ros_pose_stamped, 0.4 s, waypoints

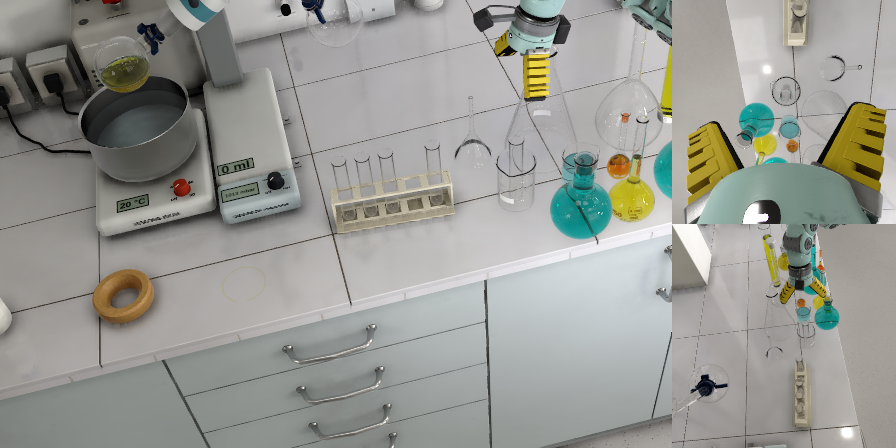R 169 -297 291, 19 -18 -97, -67 -75 1, 87. Camera 1200 199 1214, -50 -47 -73, -55 82 -15
pose: {position: {x: 0.1689, y: -0.2972, z: 0.2912}, orientation: {x: 0.927, y: -0.353, z: 0.121, w: 0.050}}
gripper: {position: 0.0870}

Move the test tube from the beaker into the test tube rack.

pose: {position: {x: 0.1693, y: -0.2984, z: 0.1913}, orientation: {x: 0.927, y: -0.353, z: 0.122, w: 0.048}}
gripper: {position: 0.0540}
